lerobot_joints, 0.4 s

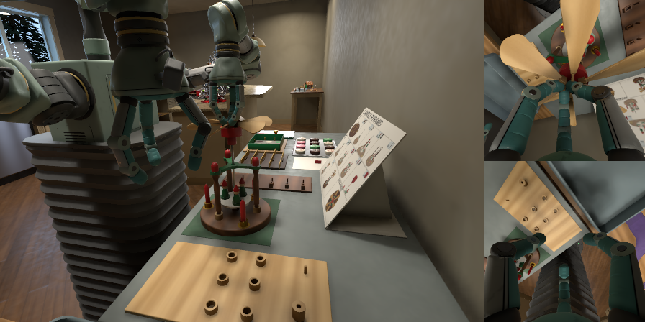R joints 123 64 -103 109 -117 126 -18, 420 -366 286, 1 -2 -100, -95 -32 -1, 67, tips 0 -42 147, 36 21 146, -37 21 147. L joints 98 10 -71 99 -123 125 140, 422 -48 289, 1 -14 -99, -2 99 -14, 3, tips 0 12 147, 8 -3 146, -7 -4 146. Torso joints 384. Base. Camera 614 -660 401, -24 91 -33, 97 24 -4
{"right_j1.pos": 122.8, "right_j2.pos": 64.0, "right_j3.pos": -103.4, "right_j4.pos": 109.3, "right_j5.pos": -117.1, "right_j6.pos": 125.6, "right_j7.pos": -17.5, "right_grip.pos": 47, "right_thumb_x.pos": 0.0, "right_thumb_y.pos": -41.8, "right_thumb_z.pos": 146.7, "right_index_x.pos": 35.9, "right_index_y.pos": 20.9, "right_index_z.pos": 146.2, "right_middle_x.pos": -36.5, "right_middle_y.pos": 20.6, "right_middle_z.pos": 146.8, "left_j1.pos": 98.4, "left_j2.pos": 9.8, "left_j3.pos": -71.2, "left_j4.pos": 99.4, "left_j5.pos": -122.6, "left_j6.pos": 124.6, "left_j7.pos": 140.3, "left_grip.pos": 2, "left_thumb_x.pos": 0.0, "left_thumb_y.pos": 11.8, "left_thumb_z.pos": 146.5, "left_index_x.pos": 8.4, "left_index_y.pos": -3.4, "left_index_z.pos": 146.5, "left_middle_x.pos": -6.7, "left_middle_y.pos": -4.1, "left_middle_z.pos": 146.3, "t1.pos": 384.5, "forward.pos": 0.0, "left.pos": 0.0, "turn_left.pos": 0.0}

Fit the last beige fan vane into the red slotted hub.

{"right_j1.pos": 122.8, "right_j2.pos": 63.9, "right_j3.pos": -103.4, "right_j4.pos": 109.3, "right_j5.pos": -117.0, "right_j6.pos": 125.6, "right_j7.pos": -17.5, "right_grip.pos": 48, "right_thumb_x.pos": 0.0, "right_thumb_y.pos": -42.4, "right_thumb_z.pos": 146.7, "right_index_x.pos": 37.0, "right_index_y.pos": 21.7, "right_index_z.pos": 146.3, "right_middle_x.pos": -36.8, "right_middle_y.pos": 20.8, "right_middle_z.pos": 146.9, "left_j1.pos": 98.9, "left_j2.pos": 9.2, "left_j3.pos": -71.8, "left_j4.pos": 98.9, "left_j5.pos": -122.8, "left_j6.pos": 125.0, "left_j7.pos": 140.5, "left_grip.pos": 1, "left_thumb_x.pos": 0.0, "left_thumb_y.pos": 14.3, "left_thumb_z.pos": 147.1, "left_index_x.pos": -1.2, "left_index_y.pos": -3.8, "left_index_z.pos": 142.4, "left_middle_x.pos": 5.6, "left_middle_y.pos": -3.3, "left_middle_z.pos": 140.3, "t1.pos": 384.4, "forward.pos": -0.1, "left.pos": 0.0, "turn_left.pos": 0.0}
